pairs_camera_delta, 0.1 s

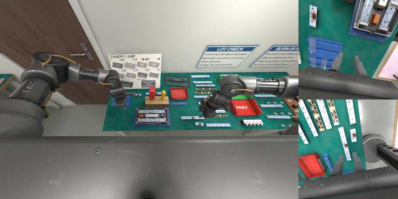R 350 97 678, 0 48 88, 1 88 -48, 27. L -189 46 768, 0 48 88, 1 88 -48, 34. Base. Camera 782, 0 -48 -88

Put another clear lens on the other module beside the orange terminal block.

R: position x=+0 y=+0 z=+0 rotation rx=-0.1 ry=+0.0 rz=+0.0 | L: position x=-13 y=-37 z=+19 rotation rx=+0.1 ry=+0.0 rz=+0.0 | base forward=+0 left=+0 turn_left=+0.0
